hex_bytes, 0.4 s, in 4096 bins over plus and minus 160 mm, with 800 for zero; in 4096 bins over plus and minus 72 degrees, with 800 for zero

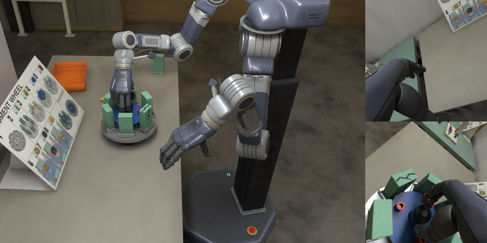R -176 857 1107, 0 100 1, -4 1 -100, 44, tips 15 17 125, 24 76 126, 6 76 125, -10 40 65, -21 39 59. L 34 713 703, 0 100 0, 98 0 22, 96, tips 15 12 123, 21 -106 124, 4 -106 125, -13 -107 122, -28 -104 102. Base. Camera 987, 2 64 77, 100 -4 0

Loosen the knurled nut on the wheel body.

8058047FE80180AD348A4800800800800800800800800800800800800800800800800800800800800800000800800800800800800800800800800800800800800800800800800
